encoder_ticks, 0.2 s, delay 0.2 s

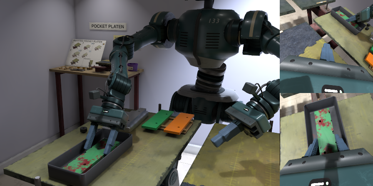R joints 78 4 -101 41 62 -42 -134, 726 -58 911, 63 8 -77, 13 -99 0, 56. L joints 47 53 -50 83 -86 41 -35, 615 252 972, 60 -57 -57, -69 -72 0, 0. Torso joints 446. Base. Camera 1254 423 1271, -81 -52 -26, -54 84 1
2940,2099,900,2515,2757,1574,527,56,2588,2647,1475,2998,1066,2509,1654,0,446,0,0,2048

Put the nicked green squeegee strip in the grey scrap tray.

2920,2083,901,2482,2751,1593,519,46,2589,2645,1475,2995,1067,2510,1652,0,446,0,0,2048
